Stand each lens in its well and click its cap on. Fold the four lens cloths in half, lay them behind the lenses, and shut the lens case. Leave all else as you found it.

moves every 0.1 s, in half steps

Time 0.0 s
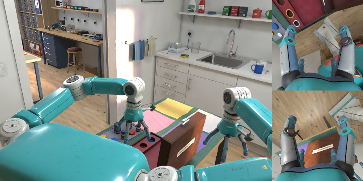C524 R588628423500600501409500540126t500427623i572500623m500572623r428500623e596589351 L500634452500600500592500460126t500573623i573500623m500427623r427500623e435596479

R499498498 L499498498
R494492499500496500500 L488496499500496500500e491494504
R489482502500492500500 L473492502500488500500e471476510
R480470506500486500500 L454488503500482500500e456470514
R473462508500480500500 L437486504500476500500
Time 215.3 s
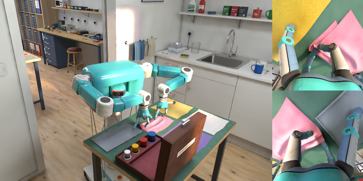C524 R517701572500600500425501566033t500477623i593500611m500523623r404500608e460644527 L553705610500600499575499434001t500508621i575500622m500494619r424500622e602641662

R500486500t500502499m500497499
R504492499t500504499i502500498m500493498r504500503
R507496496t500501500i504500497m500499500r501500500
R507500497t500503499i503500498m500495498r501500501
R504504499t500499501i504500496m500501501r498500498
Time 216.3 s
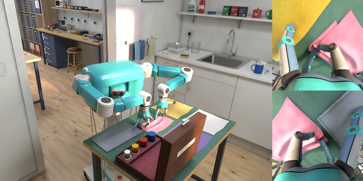C524 R518703572500600500425500566024t500481623i596500609m500518622r404500609e460645527 L553705610500600499575499434001t500508621i575500622m500494619r424500622e602641662

R495502503
hold
hold
R500498502
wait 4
R500500500
R500502500
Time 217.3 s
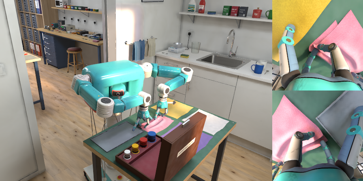C524 R518704572500600500425500566025t500481623i596500609m500519623r404500609e460646527 L553705610500600499575499434001t500508621i575500622m500494619r424500622e602641662

R498504501
R498504501
R498504501
Rm500501501
Rt500499500
hold
R498502501
Rt500499501m500502501
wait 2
R498502501t500504501m500496501
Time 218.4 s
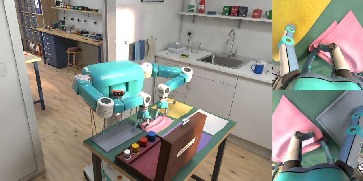C524 R517704572501600499425501566025t500480623i596500609m500519623r404500609e460646527 L553705610500600499575499434001t500508621i575500622m500494619r424500622e602641662

R495502503t500505500
R492502506t500506500m500495500
R492502506t500507499m500494499
R493502504t500506500m500495500
R492502506t500506500m500495500
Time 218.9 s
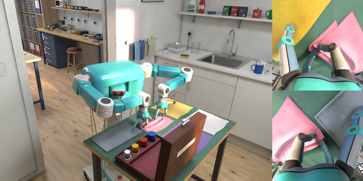C524 R516704573501600499425501566012t500487623i596500609m500513623r404500609e460646527 L553705610500600499575499434001t500508621i575500622m500494619r424500622e602641662

Rt500505500m500495500
R495502505t500506499m500495500
Rm500495500
Rt500500499m500495500
Rm500494501
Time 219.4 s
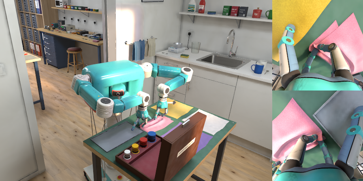C524 R516704574501600499425501566002t500492624i596500609m500507624r404500609e460646527 L553705610500600499575499434001t500508621i575500622m500494619r424500622e602641662

Rt500502499m500494501
Rt500507498i499500501m500494496r501500501
Rt500511495i495500504m500489491r505500504
Rt500512494m500487490
Ri495500504r505500504
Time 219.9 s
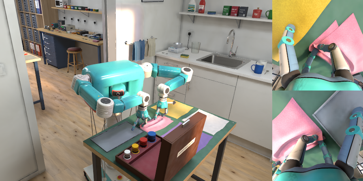C524 R516704574500600500425501566000t500494623i593500611m500507624r407500611e460646527 L553705610500600499575499434001t500508621i575500622m500494619r424500622e602641662

Ri495500504r505500504
Ri495500504r505500504 L500500502t500497499i502500499m500503499r499500499
Ri494500504r506500504 L500494502502500500500t500502500i510500495m500497501r491500495
Ri494500504r506500504 L498490501t500507502i513500493m500491503r485500491
Ri494500504r506500504 L498488500t500509502i516500490m500489503r484500490
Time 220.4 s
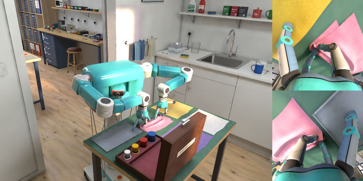C524 R516704574500600500425501566000t500494623i585500617m500507624r414500617e460646527 L553704610500600500575500434006t500510621i582500618m500491620r418500618e602641662

Ri494500503r506500503 L500490500i513500491m500491503r487500491
Ri495500503r506500503 Li510500493r492500494
L500496500r495500496
Ri496500502r505500502
Ri498500501
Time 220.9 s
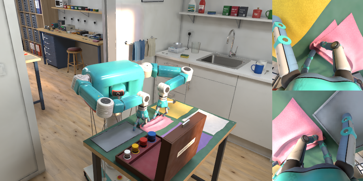C524 R516704574500600500425501566000t500494623i578500621m500507624r423500621e460646527 L553703610500600500575500434022t500518623i595500609m500483623r404500609e602640662

Li501500499
Ri499500500
hold
Ri498500500
hold
L500502502
L497508503
L498508501
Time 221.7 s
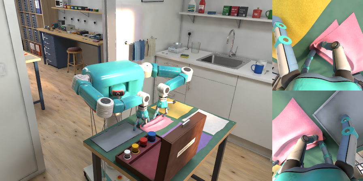C524 R516704574500600500425501566000t500494623i575500621m500507624r424500621e460646527 L553704610500600500575500434022t500518623i595500610m500483623r404500608e602641662

Ri500500501 L500504500
L500504500
hold
Ri499500500 L500502500
hold
L500500500
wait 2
L498502501t500496500m500505500
L497502503
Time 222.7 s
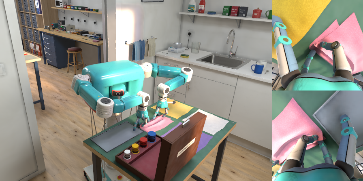C524 R516704574500600500425501566000t500494623i575500622m500507624r424500621e460646527 L553705610500600500575500434021t500517623i595500610m500483623r404500608e602641662

L497500503t500495500
L497502503t500495500m500505500
L497502503t500495500m500506500
L495502505502500500500t500498500
Lt500500499m500506499
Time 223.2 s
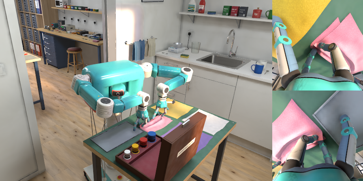C524 R516704574500600500425501566000t500494623i575500622m500507624r425500621e460646527 L552704611500600500575500434011t500513624i595500610m500488624r404500608e602641662

L498502501m500507499
L500500502m500507499
Lm500503499
L502502499t500495498i500500499m500506496r501500501
Lt500492497i498500502m500511493r504500503
